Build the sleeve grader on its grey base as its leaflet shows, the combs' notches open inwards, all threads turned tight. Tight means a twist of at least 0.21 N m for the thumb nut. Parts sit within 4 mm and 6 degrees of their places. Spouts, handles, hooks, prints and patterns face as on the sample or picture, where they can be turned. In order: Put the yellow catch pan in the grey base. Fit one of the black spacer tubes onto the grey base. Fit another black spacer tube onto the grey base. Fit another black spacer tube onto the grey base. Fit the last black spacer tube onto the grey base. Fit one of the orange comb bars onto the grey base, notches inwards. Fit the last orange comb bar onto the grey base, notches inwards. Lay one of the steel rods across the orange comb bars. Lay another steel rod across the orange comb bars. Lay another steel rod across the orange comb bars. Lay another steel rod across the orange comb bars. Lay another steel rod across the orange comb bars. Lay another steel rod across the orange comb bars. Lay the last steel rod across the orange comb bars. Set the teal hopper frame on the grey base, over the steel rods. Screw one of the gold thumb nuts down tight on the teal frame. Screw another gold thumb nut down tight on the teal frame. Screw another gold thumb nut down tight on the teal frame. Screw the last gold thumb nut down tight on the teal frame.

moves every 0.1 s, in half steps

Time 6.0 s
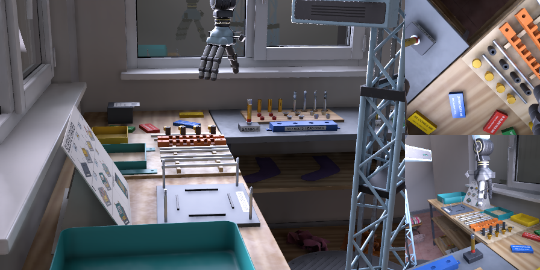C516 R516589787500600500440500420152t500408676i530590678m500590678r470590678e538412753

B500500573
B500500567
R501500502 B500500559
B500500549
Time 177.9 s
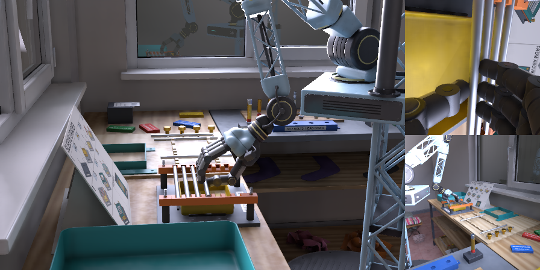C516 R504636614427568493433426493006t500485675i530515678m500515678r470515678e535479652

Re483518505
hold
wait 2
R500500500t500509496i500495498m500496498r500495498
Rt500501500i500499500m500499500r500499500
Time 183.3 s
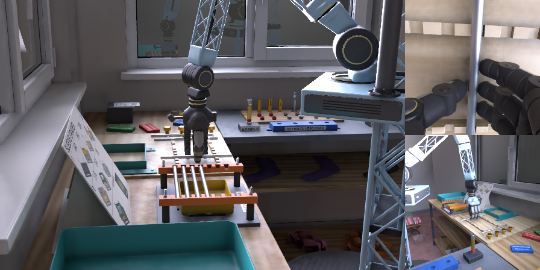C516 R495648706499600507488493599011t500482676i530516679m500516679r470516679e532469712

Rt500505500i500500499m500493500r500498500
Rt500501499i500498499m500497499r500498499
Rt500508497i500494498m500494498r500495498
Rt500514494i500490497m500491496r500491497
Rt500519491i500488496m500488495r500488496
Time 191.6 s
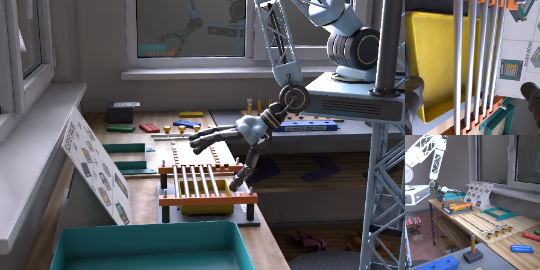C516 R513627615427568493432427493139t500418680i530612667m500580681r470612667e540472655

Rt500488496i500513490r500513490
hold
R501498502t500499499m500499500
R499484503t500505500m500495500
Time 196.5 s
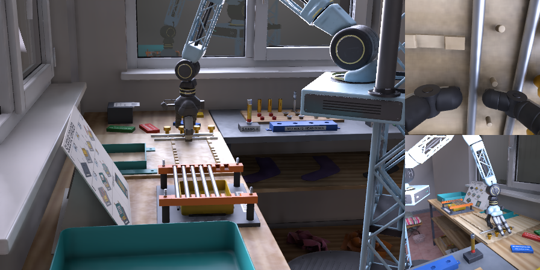C516 R485652769499600506488494599022t500476658i530625657m500521660r470625657e534480746

R500506500
R500510500
hold
hold
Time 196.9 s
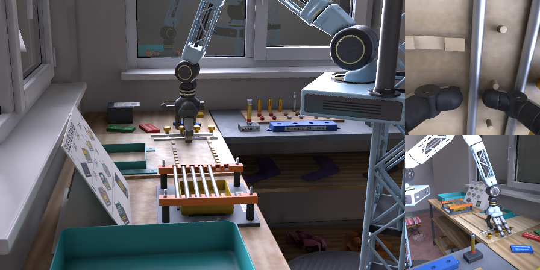C516 R485653769499600506488494599021t500477657i530625657m500521660r470625657e534481746

R500500500
Rt500499501
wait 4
Rt500503500m500497500
Rt500505500m500495500
hold
Rt500504500m500495500
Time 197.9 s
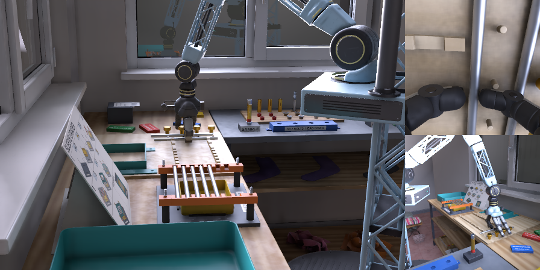C516 R485653769499600506488494599013t500480657i530625657m500517660r470625657e534481746

Rt500503500m500495500
Rt500503500m500495500
Rt500503500m500501500
Rt500504500
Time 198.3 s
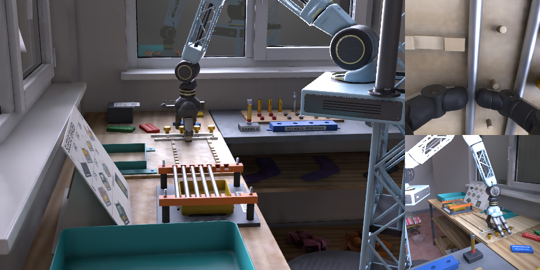C516 R485653769499600506488494599007t500483658i530625657m500514660r470625657e534481746

Rt500500499m500498499
Rt500501499i500497502m500493498r500497502
Ri500495504r500495505
Ri500494505r500493505
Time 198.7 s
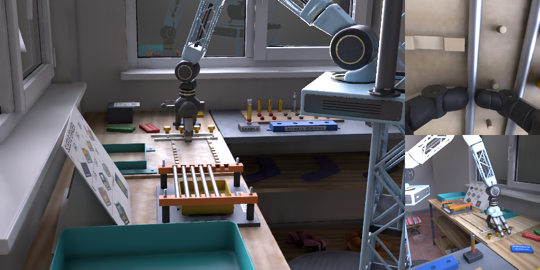C516 R485653769499600506488494599005t500483657i530621660m500512660r470621660e534481746

Rt500502499i500492506r500492506
Rt500503499i500492506r500492506
Ri500493505r500494505
Ri500493505r500494505
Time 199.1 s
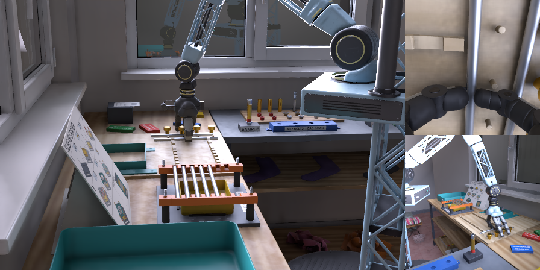C516 R485653770499600506488494599005t500484658i530615665m500512660r470616664e534481746

R502500499498502501500
hold
Rr500497502
R503500497t500504498i500495503m500495498r500497502
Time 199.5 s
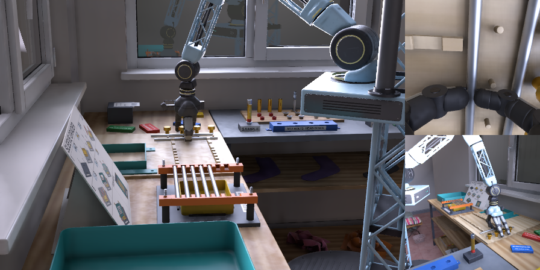C516 R485653770499600506488494599004t500484658i530613666m500511660r470615665e534480746

Ri500493504m500494498r500495503
Rt500505498i500492505m500493497r500493505
R501498497t500505497i500492505m500492496r500492505
Rt500506497i500492505m500491496r500492505
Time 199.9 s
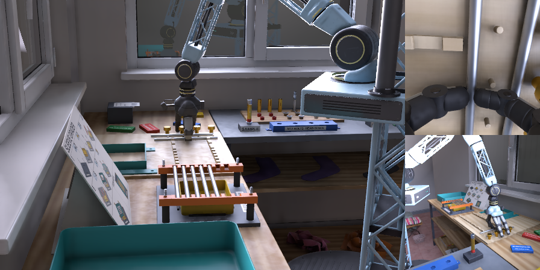C516 R485652770499600506488494599004t500484658i530609669m500511660r470611667e534480746

R503492497i500492505m500491495r500492505
R503480497i500492505r500492505
R503458497i500492505r500492505
R502432499i500492504r500492505
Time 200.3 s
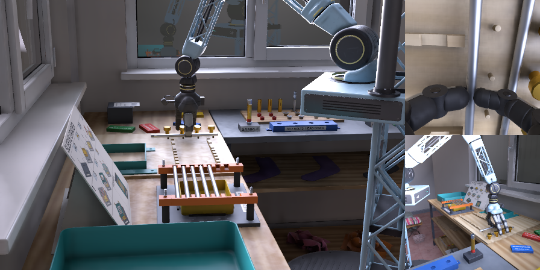C516 R485647769499600506488494599004t500484658i530601674m500511661r470603672e536477746

R503416492500498500500i500494503r500493504
R503416475500492500500
R508430445502484499500i500497501r500498501
R516448412504474500500
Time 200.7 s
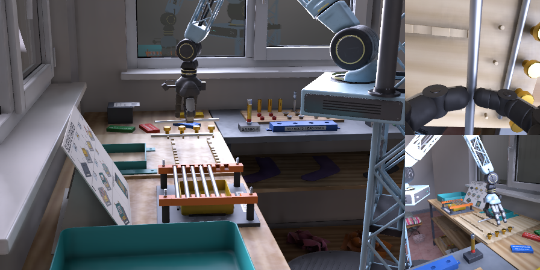C516 R486632762498600506481493598004t500484658i530596676m500511661r470598675e545466740

R522464385504468500500
R524476374505464502500
R526486373505462502500e510468418
R525492371505462502500e507474417
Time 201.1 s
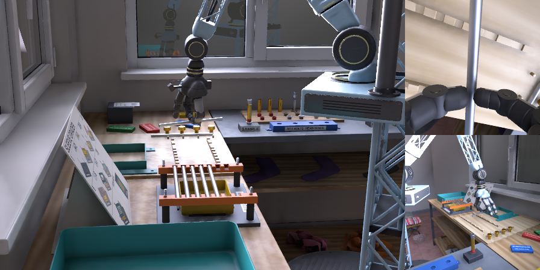C516 R491627737494599510457489589004t500484658i530595676m500511661r470598675e548457723

R527496370504464500500e506480420
R527500368505462502500e508484430
R527500364505460502500e510488440
R527500364503460503500e511490446
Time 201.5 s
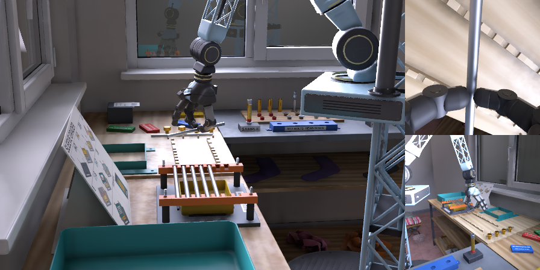C516 R496627713490599512437485576004t500484658i530595676m500511661r470598675e550453707

R529500363503462503500e509492449
R529500365504462505500e506494452
R528500366502460506500e501498461
R527500368502460506500e499502461
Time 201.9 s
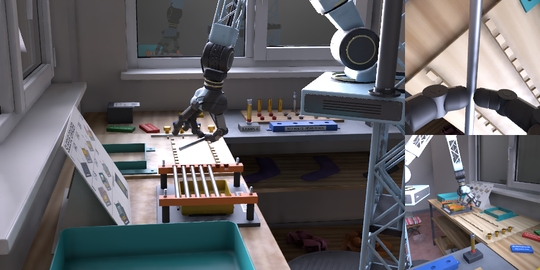C516 R502627682483598511418480553004t500484658i530595676m500511661r470598675e551452696

R525500371502462506500e502502445
R527500368502462506500e507502428
R528500366500460506500e510504423
R528500366500460506500e509506427
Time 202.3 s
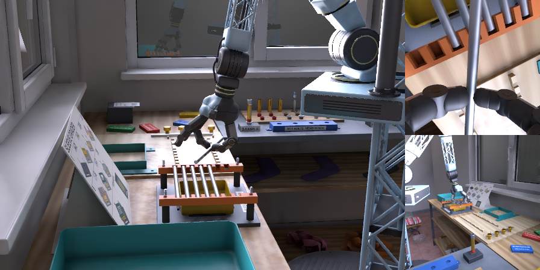C516 R507628655476597507407475528004t500484658i530595676m500511661r470598675e552453683

R528500368500460506500e509508432
R528500366500460506500e506512435
R527502368500462506500e503516438
R522510383499464507500
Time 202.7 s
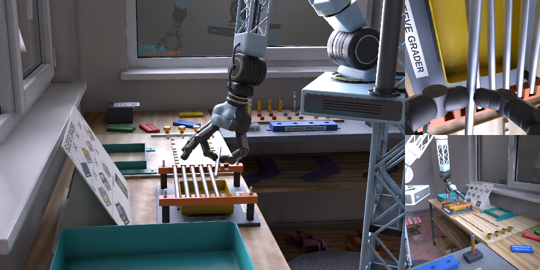C516 R512628628471596501404471502004t500484658i530595676m500511661r470598675e553455669

R519520404498470505500
R512526439499482503500
R507524469498492501500
R501516493
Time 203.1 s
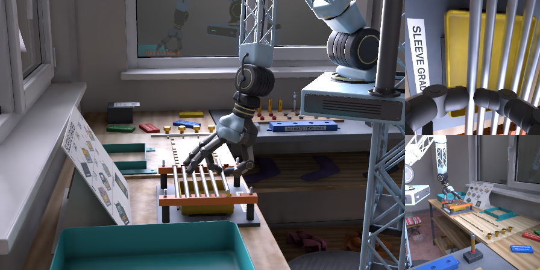C516 R515633616469595497405469491004t500484658i530595676m500511661r470598675e550460660

hold
hold
hold
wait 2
R502500499500498500500
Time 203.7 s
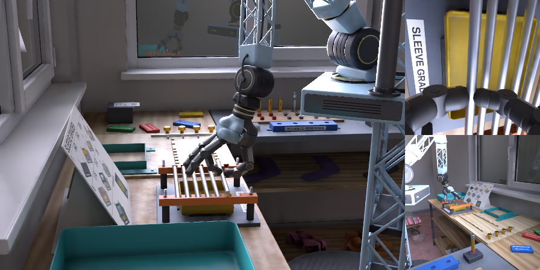C516 R514634616469595497405469491004t500484658i530595676m500511661r470598675e550461660

R504504498
R504510498
R500510500
R500510500
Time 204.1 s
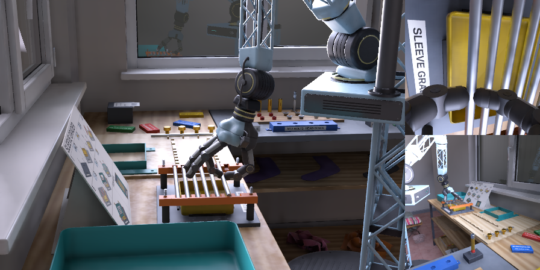C516 R515636616469595497405469490004t500484658i530595676m500511661r470598675e548462659

R501510502
R501512502
R501512502
R500510500
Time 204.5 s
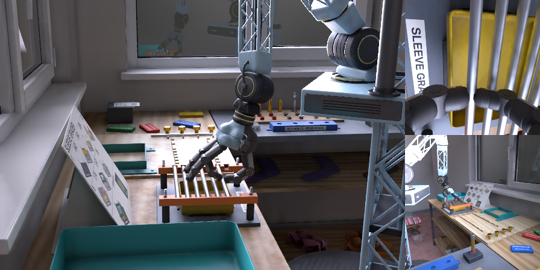C516 R515638616469595497405469490004t500484658i530595676m500511660r470598675e546464659

R500498500
hold
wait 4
Rt500505498m500492496r500499500
Rt500502499m500497498
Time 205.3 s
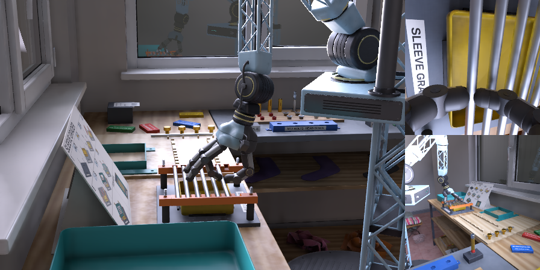C516 R515638616469595497405469490004t500484658i530595676m500511660r470598675e546464659

Rt500499500m500501500r500501500
Rr500501500
R502500499t500499500m500501500
Rt500498500m500502500
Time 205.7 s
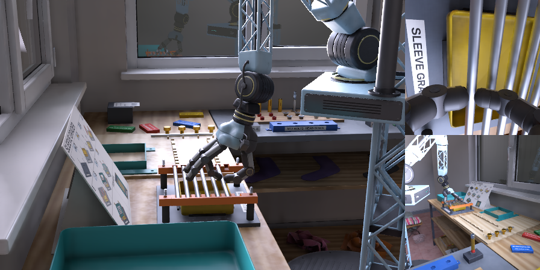C516 R515638616469595497405469490005t500484658i530595676m500512660r470599675e546464659

Rt500497500m500503500
Rt500494500i500507497m500507500r500506497
Rt500493500i500516491m500508500r500514491
Rt500495500i500517491r500519488
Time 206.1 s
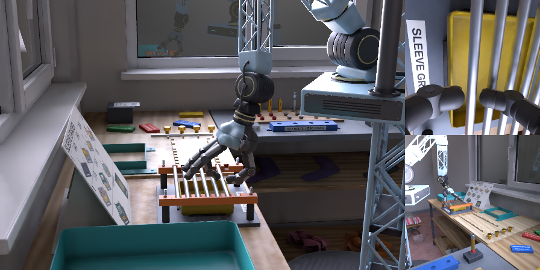C516 R515638616469595497405469490018t500478658i530605671m500519660r470607671e546464659

Ri500516490r500517488
Ri500514490r500512491
Ri500511491
Ri500508493r500505496
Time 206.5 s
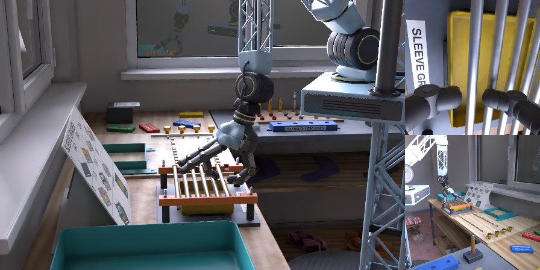C516 R515638616469595497405469490022t500476658i530621660m500521660r470621660e546464659

Rr500504496
hold
Ri500501499r500503497
R503490501r500505496
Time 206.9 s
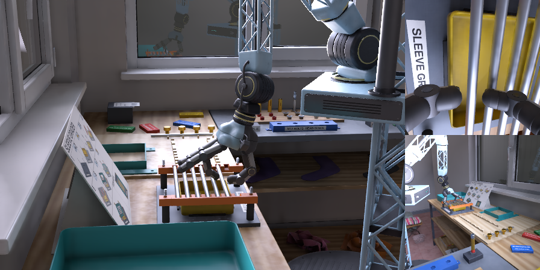C516 R515638616469595497405469490022t500476658i530624657m500521660r470621660e546464659

R505478502
R505468502r500503497
R505470502
R503480501
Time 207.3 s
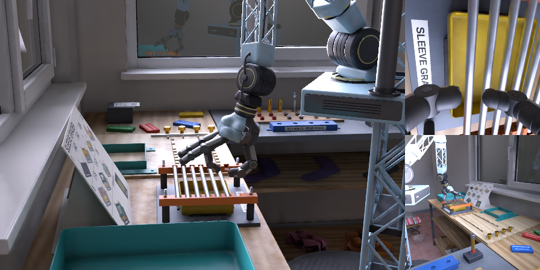C516 R516633616469595496405469490022t500476658i530624657m500521660r470625657e551460661

R502492499
R500498500
hold
hold
Rt500499501i500500501m500502501r500499501
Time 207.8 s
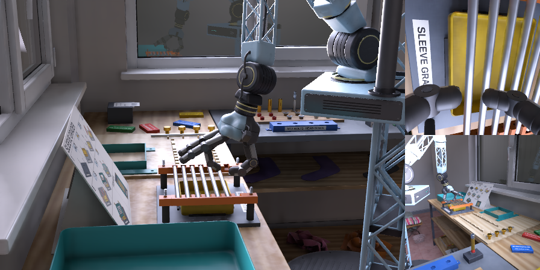C516 R516632616469595497405469490022t500476658i530624657m500521660r470625657e551459661

Rt500489510i500493506m500513510r500493506
Rt500464521i500481514m500537520r500481514
Rt500446519i500471519m500557517r500474518
Rt500443508i500473515m500554507r500474515
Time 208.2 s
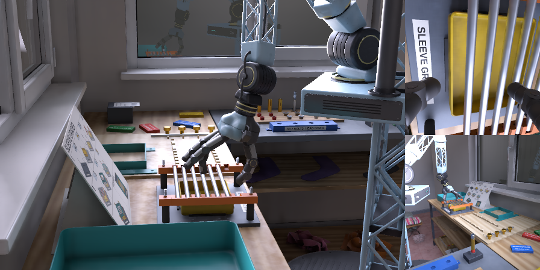C516 R516632616469595497405469490107t500437680i530603672m500567681r470605672e551459661

Rt500465499r500482509
Rt500481496m500515497r500490504
Rt500492497
Rt500495498
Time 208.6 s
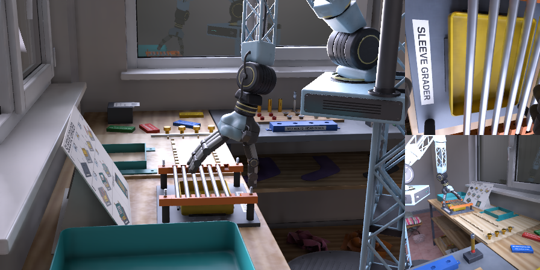C516 R516632616469595497405469490152t500410677i530591678m500590679r470591678e551459661

R500494500t500500499i500496501m500498500r500496501
R499480503t500504499i500493500m500494499r500493500
R496460512500504500500t500508499i500490500m500491499r500490500
R488440533500510500500t500510500i500489500m500490500r500490500
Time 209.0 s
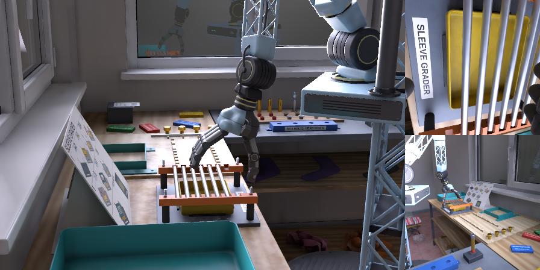C516 R515628617469595497405469491147t500413676i530583678m500583678r470584678e554456663

R475434560501516497500t500510500i500490500m500490500r500490500
R463444589500524496500t500509500i500490500m500490500r500490500
R455464607500530494500t500507500i500489500m500489500r500489500
R450482617499532492500t500506500i500489500m500489500r500489500
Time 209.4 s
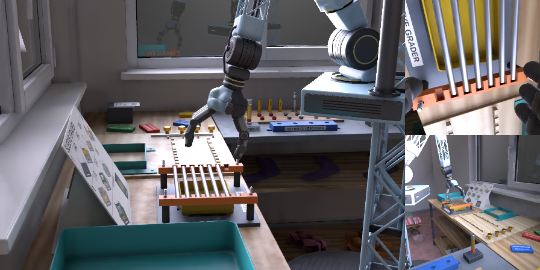C516 R508616636472596502404472508121t500425676i530569678m500569678r470569678e560448677

R448494622499534492500t500506500i500488500m500489500r500489500
R447500625500536494500t500507500i500489500m500489500r500489500
R447502625500536494500t500508500i500488500m500489500r500489500e478506574
R447504625500534494500t500509500i500489500m500488500r500489500e476510579
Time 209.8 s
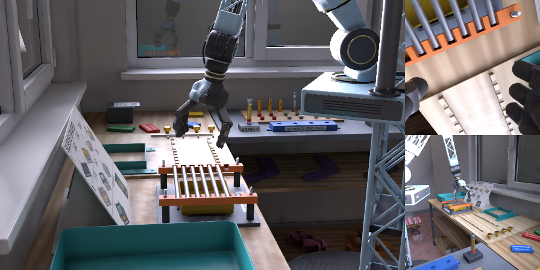C516 R497616661478597507408477532100t500432676i530555678m500556678r470556678e557448692

R446506628499534492500t500510500i500488500m500488500r500489500
R448504627498534494500t500510500i500488500m500488500r500488500
R447502625498536494500t500510500i500488500m500489500r500488500
R448504627498536494500t500510500i500488500m500488500r500488500
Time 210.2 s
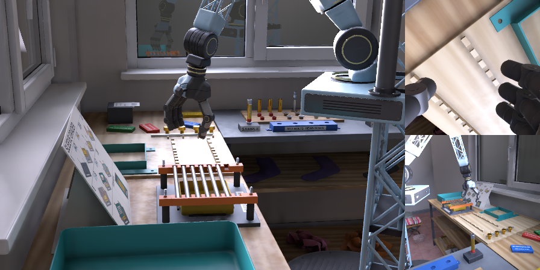C516 R487617687485598510418482554076t500443676i530541678m500542678r470542678e553451708

R448506627496534495500t500510500i500488500m500488500r500488500
R447504625496534495500t500510500i500488500m500488500r500488500e484526584
R448504627496534495500t500511500i500488500m500488500r500488500e484530584
R446504628496536495500t500512500i500489500m500488500r500488500e487532579
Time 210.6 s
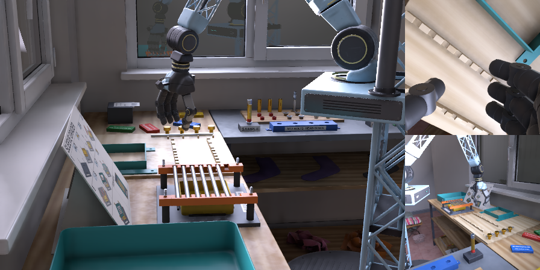C516 R476618713492599509433488573050t500455677i530527678m500528678r470528679e549457725

R446506628497536497500t500512500i500495500m500493500r500493500e487534574
R447504625495536498500t500512500i500495500m500494500r500494500e488538572
R448504627495534498500t500512500i500496500m500496500r500495500e487540570
R448504627495534498500t500513499
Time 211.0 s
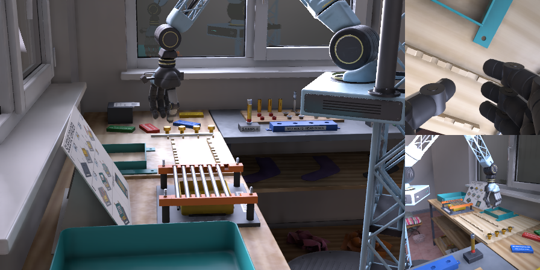C516 R465619739496600507453492588029t500468677i530520678m500520678r470520679e547464741

R448508627495534498500t500512500
R449516624495534498500t500504498i500498499m500498499r500498499
R449524620495532498500t500501500i500499500m500499500r500500499
R453538614496530500500t500503500e475570562
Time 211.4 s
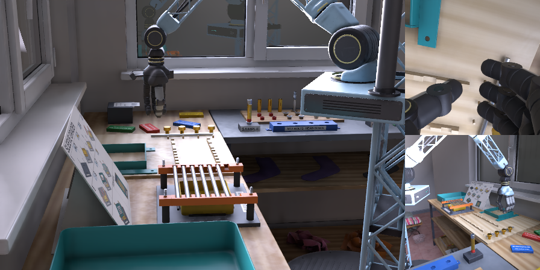C516 R455623764500600503474498597021t500475676i530519678m500519678r470518678e543475754

R459552601496528500500t500503500m500499500r500499500
R470570579496522502500t500506498i500498499m500497499r500498500
R478574552498514501500t500502500i500501500m500501500r500501501
R489562526501508502500i500501500m500501500
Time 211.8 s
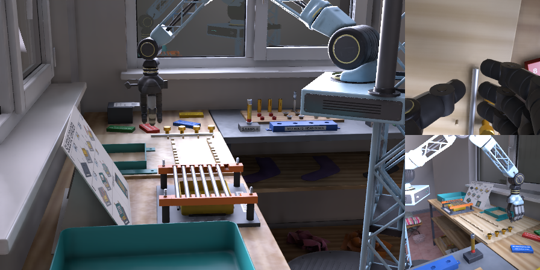C516 R449636779501600500488501599016t500479675i530518678m500518678r470518678e537491764

R495540509
R500518500
hold
hold
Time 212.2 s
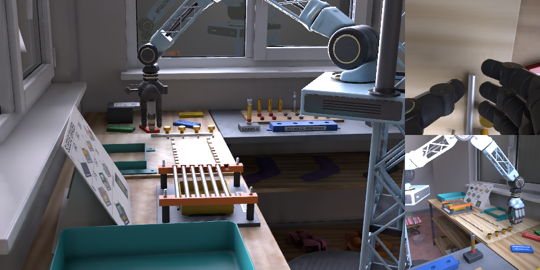C516 R449640779500600500489500599017t500479676i530519678m500519678r470519678e535494764

R499498498
hold
hold
R507516501
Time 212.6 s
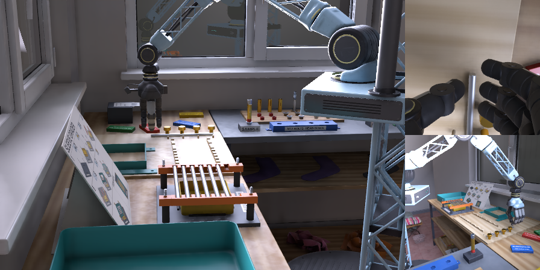C516 R449640779500600500489500599017t500479676i530519678m500519678r470519678e535494764

R512530502
R512542502
R504536500
R502524499e497516510
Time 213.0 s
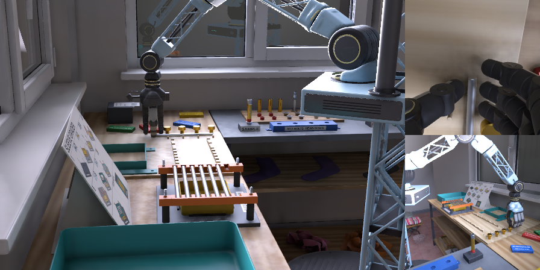C516 R451648779500600500489500599017t500479676i530519678m500519678r470519678e533497765

Re501508508
hold
hold
hold
Rt500504500i500497500m500497500r500496500
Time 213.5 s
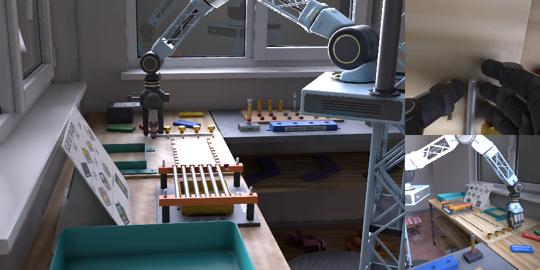C516 R451648779500600500489500599017t500479676i530519678m500519678r470519678e533498766

Rt500505500i500495500m500495500r500494500
Rt500505500
Rt500505500i500495500m500495500r500494499
Rt500505500i500495500m500495500r500494499
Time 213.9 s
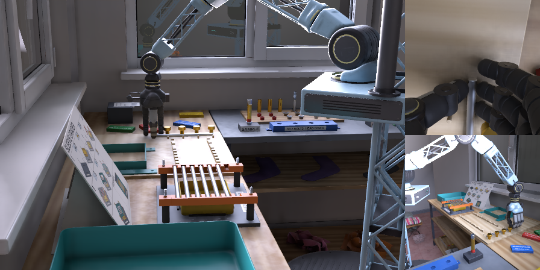C516 R451648779500600500489500599007t500484676i530514678m500514678r470514678e533498766

Rt500505500i500495500m500495500r500494500
Rt500500499i500495500m500499500r500500499
Rt500502499i500499500m500499499r500498499
Rt500505498m500497499r500497499
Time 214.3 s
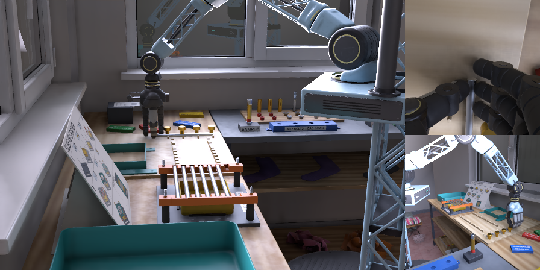C516 R451648779500600500489500599004t500485676i530509678m500512678r470512678e533498766

Rt500507498i500500499r500496499
hold
Rt500505498m500496498
Rr500496498
